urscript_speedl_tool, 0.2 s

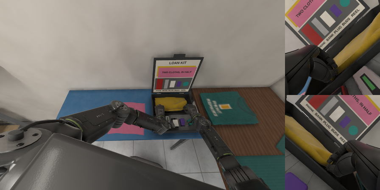R 321 719 381, -6 88 48, -11 -48 87, 0, tips 13 33 103, 18 45 105, 3 45 105, -10 40 103, -24 41 92. L 135 720 375, 3 88 48, -7 48 -87, 0, tips 12 -35 102, 17 -46 104, 3 -48 104, -11 -44 102, -23 -45 92. Base. Head 16 54. Camera 747, 0 82 58, 100 0 0

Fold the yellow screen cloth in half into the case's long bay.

speedl(in_tool([0.006, -0.023, -0.013, 0.00, 0.00, 0.00]), a=5) # right
rq_move(255) # right
set_thumb([0.000, 0.000, 0.000]) # right
set_index([0.000, 0.000, 0.000]) # right
set_middle([0.000, 0.000, 0.000]) # right
set_ring([0.000, 0.000, 0.000]) # right
set_little([0.000, 0.000, 0.000]) # right
speedl(in_tool([-0.004, 0.016, -0.016, 0.00, 0.00, 0.00]), a=5) # left
rq_move(255) # left
set_thumb([0.000, 0.000, 0.000]) # left
set_index([0.000, 0.000, 0.000]) # left
set_middle([0.000, 0.000, 0.000]) # left
set_ring([0.000, 0.000, 0.000]) # left
set_little([0.000, 0.000, 0.000]) # left
set_base([0.000, 0.000, 0.00])
set_head([0.00, 0.00])
